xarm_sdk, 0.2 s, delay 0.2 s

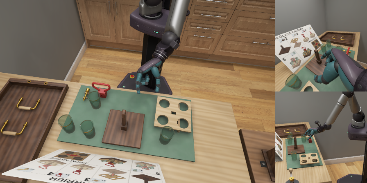R 542 228 183, 59 42 -69, 62 -78 6, 43, tips 14 7 124, 15 87 126, 6 44 74, -10 40 66, -21 39 60. Camera 955 375 734, -55 -26 -79, -48 88 5
arm.set_servo_cartesian([542.4, 227.8, 183.3, 174.8, -46.1, 42.3])
arm.set_gripper_position(382)
arm.move_thumb(14.1, 7.2, 123.8)
arm.move_index(15.2, 87.2, 125.9)
arm.move_middle(6.4, 43.5, 73.9)
arm.move_ring(-10.1, 40.4, 66.1)
arm.move_little(-21.4, 39.2, 59.7)

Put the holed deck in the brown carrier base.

arm.set_servo_cartesian([533.4, 248.9, 157.6, 168.7, -49.0, 66.6])
arm.set_gripper_position(364)
arm.move_thumb(15.1, 8.3, 123.8)
arm.move_index(15.3, 85.1, 125.2)
arm.move_middle(6.4, 43.5, 73.5)
arm.move_ring(-10.1, 40.4, 66.3)
arm.move_little(-20.9, 39.3, 59.5)
